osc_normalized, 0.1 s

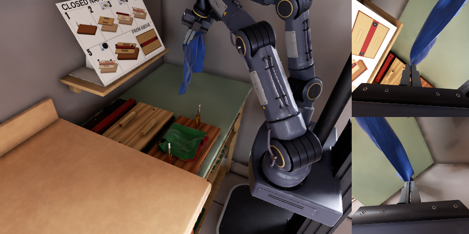R 559 -344 325, 40 -8 -91, 81 -44 40, 2. L 563 -116 325, 41 0 -91, -81 -45 -36, 2. Base. Camera 161 797 680, 35 -71 -61, -89 -45 1

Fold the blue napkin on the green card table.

[0.000, 0.000, 0.000, 0.000, 0.000, 0.000, 1.00, 0.000, 0.000, 0.000, 0.000, 0.000, 0.000, 0.91, 0.000, 0.000, 0.000]
